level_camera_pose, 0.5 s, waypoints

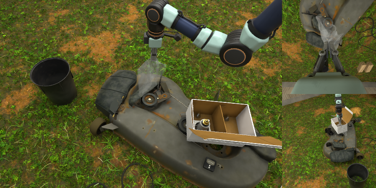R 66 613 628, 0 100 0, -1 0 -100, 2. Base. Camera 1158, 1 82 57, 100 -1 0
R517653407500600500499500400002 B500500500

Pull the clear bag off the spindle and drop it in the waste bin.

R516653407500600500499500400000 B638421531
